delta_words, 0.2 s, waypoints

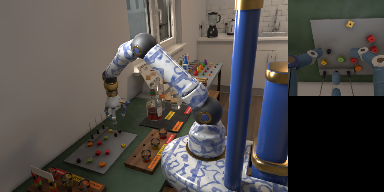R -208 558 1015, -2 100 2, -85 -1 -53, 60, tips 0 -38 147, 33 19 147, -33 19 146. Base. Camera 707, -4 39 92, 100 9 0

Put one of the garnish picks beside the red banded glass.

R left 85 up 20 away 47 tipaway 1 cw 1 tipleft 2 open 1t500500500i500500500m500500500 B500500500
